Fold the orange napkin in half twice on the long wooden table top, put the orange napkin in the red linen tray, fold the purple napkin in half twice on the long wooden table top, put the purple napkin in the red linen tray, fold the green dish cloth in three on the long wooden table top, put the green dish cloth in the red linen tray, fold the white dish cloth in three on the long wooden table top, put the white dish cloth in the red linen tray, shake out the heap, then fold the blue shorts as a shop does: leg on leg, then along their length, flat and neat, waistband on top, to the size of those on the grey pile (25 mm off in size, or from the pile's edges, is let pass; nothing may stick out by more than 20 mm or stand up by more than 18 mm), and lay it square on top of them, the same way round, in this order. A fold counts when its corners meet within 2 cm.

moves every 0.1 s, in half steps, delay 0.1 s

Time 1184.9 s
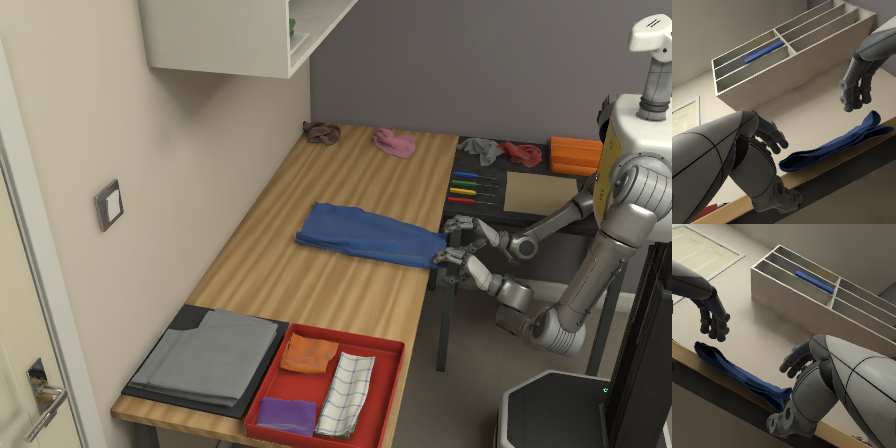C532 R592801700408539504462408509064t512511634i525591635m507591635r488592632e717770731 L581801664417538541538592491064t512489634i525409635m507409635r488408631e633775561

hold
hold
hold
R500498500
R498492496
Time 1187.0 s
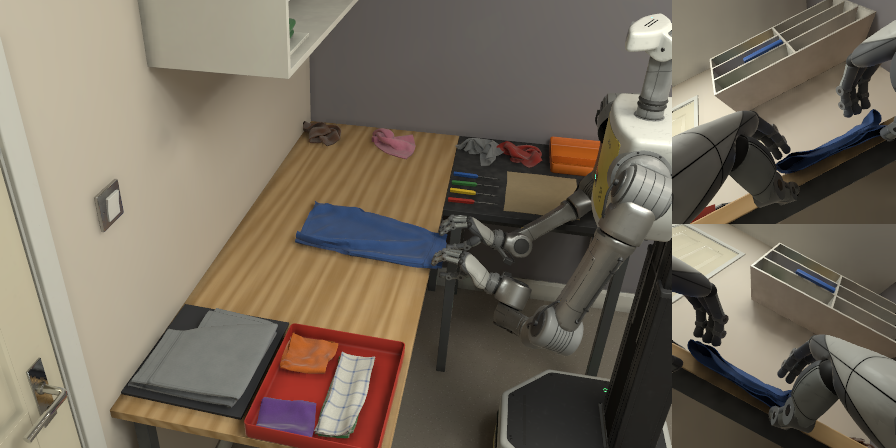C532 R587800700408539504462408509040t514521634i525578635m507578636r489578632e714770731 L578801665417538541538592491040t514478634i525422635m507422635r489421631e632775562

R492502504t501504500i500495500m500495500r500494500 L492498502t501496500i500505500m500505500r500505500
R492502506i500495500m500495500r500494500 L492500502t501495500i500505500m500505500r500505500
R490502506t501504500i500495500m500494500r500494500 L492500502t501495500i500505500m500505500r500505500
R490502508t501504500i500495500m500494500r500494500 L490498504t501495500i500505500m500505500r500505500
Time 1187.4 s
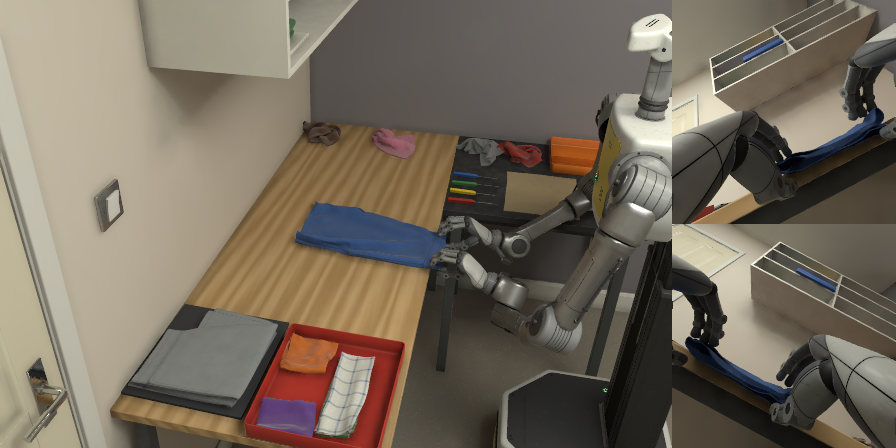C532 R585800701408539504462408509030t514525634i525571635m507572636r489571632e712770731 L576801665417538541538592491028t515473634i525428635m506428635r489428631e631774562

R490502508t501504500i500495500m500494500r500494499 L490498504t501495500i500505500m500505500r500505500
R492502510t501504500i500495500m500494500r500494499 L492500504t501496500i500505500m500505500r500505500
Rt501504500i500495500m500494500r500494500 L496500504t501495500i500505500m500505500r500505500
R498502508t501504500i500495500m500494500 Lt501495500i500505500m500505500r500505500
